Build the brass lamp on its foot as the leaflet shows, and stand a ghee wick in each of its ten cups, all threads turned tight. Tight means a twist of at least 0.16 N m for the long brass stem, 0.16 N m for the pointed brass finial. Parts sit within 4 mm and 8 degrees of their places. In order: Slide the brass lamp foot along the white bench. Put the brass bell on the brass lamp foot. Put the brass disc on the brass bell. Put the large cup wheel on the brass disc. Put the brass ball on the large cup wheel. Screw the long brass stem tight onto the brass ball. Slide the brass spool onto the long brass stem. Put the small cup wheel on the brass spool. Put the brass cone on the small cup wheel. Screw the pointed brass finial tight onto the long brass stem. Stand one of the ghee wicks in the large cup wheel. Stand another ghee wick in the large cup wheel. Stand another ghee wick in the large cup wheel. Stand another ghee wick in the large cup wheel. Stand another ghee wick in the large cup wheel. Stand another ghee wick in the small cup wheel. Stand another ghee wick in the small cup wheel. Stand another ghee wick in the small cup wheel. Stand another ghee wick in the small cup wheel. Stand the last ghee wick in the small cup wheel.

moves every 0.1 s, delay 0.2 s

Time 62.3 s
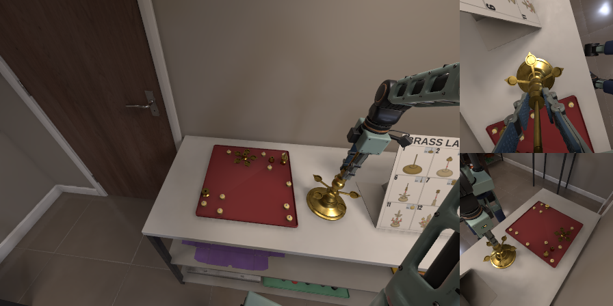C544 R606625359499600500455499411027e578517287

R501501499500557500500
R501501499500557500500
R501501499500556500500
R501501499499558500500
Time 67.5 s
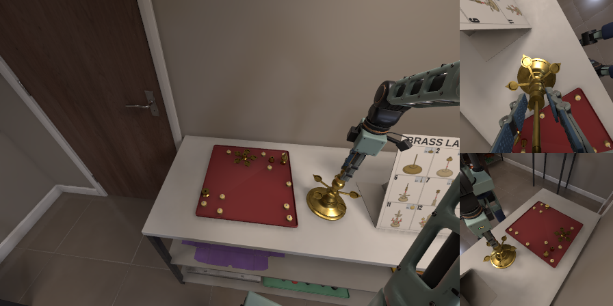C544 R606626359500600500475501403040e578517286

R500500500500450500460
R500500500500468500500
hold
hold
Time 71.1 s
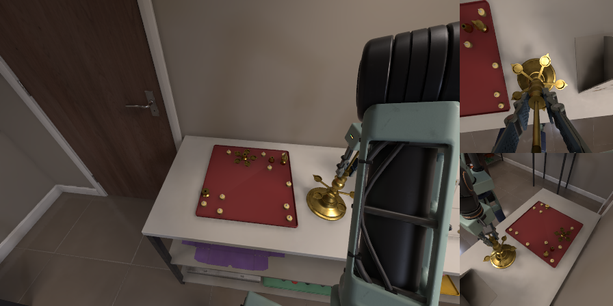C544 R606626359500600501600500499029e551520301

hold
R499500500500496500500
R500500500500478500500
R500500500500459500500
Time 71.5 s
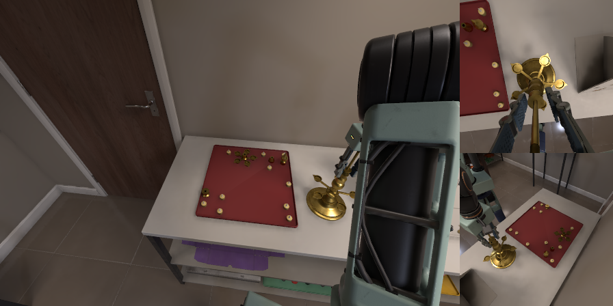C544 R606626359500600501600500501040e551520301

R500500500500449500500
R500500500500447500500
R500500500500447500500
R500500500500448500500
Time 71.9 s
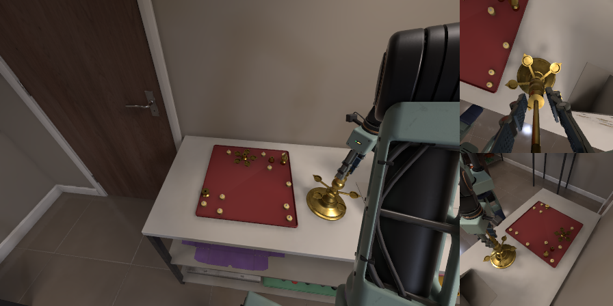C544 R606626359500600500576500565040e556518298

R500500500500448500500
R500500500500447500500
R500500500500447500500
R500500500500448500500
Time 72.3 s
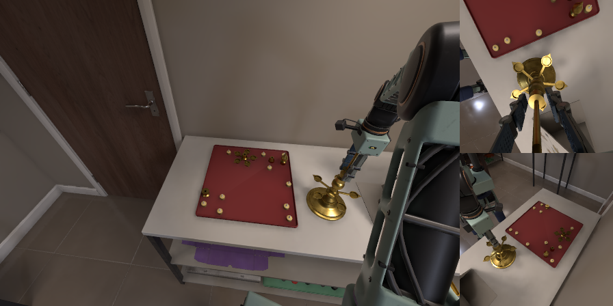C544 R606626359500600500506500600040e561517295

R500500500500449500500
R500500500500448500500
R500500500500447500500
R500500500500448500500
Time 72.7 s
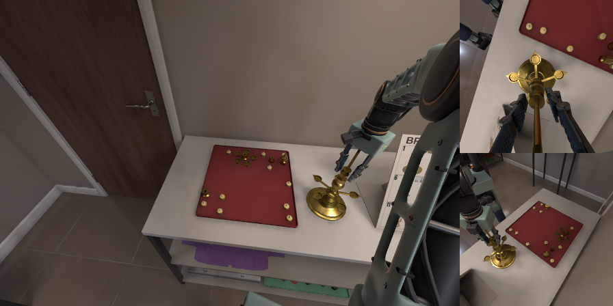C544 R606626359500600500434500575040e565516292

R500500500500448500500
R500500500500447500500
R500500500500447500500
R500500500500448500500
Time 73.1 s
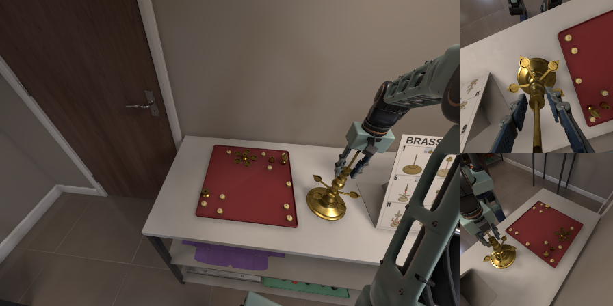C544 R606626359500600501400500505040e570516290

R500500500500448500500
R500500500500448500500
R500500500500448500500
R500500500500448500500
